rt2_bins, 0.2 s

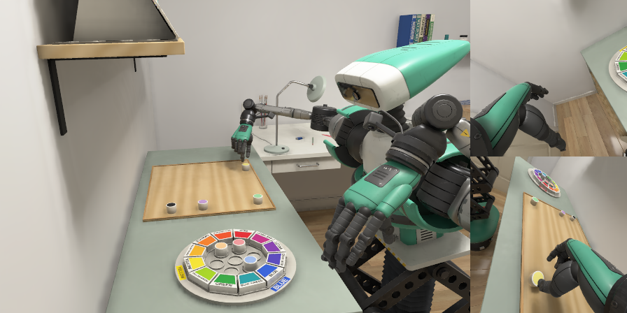R 352 -624 71, 1 1 -100, 50 86 2, 27, tips 15 17 124, 15 76 126, 6 43 74, -10 40 66, -21 39 60. L 336 386 256, 0 0 -100, -96 -29 0, 96, tips 15 12 123, 21 -106 124, 4 -106 125, -13 -107 122, -28 -104 102. Base. Camera 586 853 570, -12 -94 -32, -99 14 -2

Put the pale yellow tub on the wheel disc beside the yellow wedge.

0 126 121 124 127 128 128 183 128 128 128 128 128 128 128 128 128 128 128 128 128 128 128 128 128 128 128 128 128 0 128 128 128 128 128 128 128 128 128 128 128 128 128 128 128 128 128 128
